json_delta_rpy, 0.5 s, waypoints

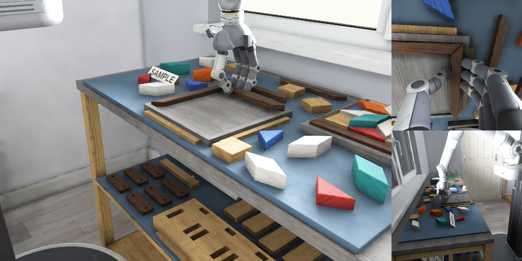R 597 -137 56, 8 -1 -100, 100 -4 8, 19, tips 0 -23 176, 30 19 178, 0 20 178, -30 20 178. Base. Camera -117 -844 375, 57 71 -42, 78 -63 0

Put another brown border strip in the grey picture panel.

{"arm": {"position": {"x": 0.1, "y": 0.0, "z": -2.9}, "grip": 0.03, "thumb": {"thumb_x": 0.0, "thumb_y": 7.8, "thumb_z": -2.7}, "index": {"index_x": 0.0, "index_y": -5.6, "index_z": -1.8}, "middle": {"middle_x": 0.0, "middle_y": -3.2, "middle_z": -0.9}, "ring": {"ring_x": 0.0, "ring_y": -5.6, "ring_z": -1.8}}}
